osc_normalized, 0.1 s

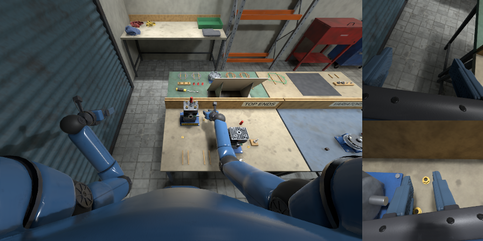R 716 -210 65, 76 17 -63, 22 -98 0, 34. L 519 438 323, 78 12 -62, 16 -99 0, 94. Base. Head 0 56. Camera 101 0 852, 56 0 -83, 0 -100 0

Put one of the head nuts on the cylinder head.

[0.051, 0.007, -0.053, -0.020, 0.043, 0.042, 0.29, 0.000, 0.000, 0.000, 0.000, 0.000, 0.000, -1.00, 0.000, 0.000, 0.000, 0.000, 0.000]
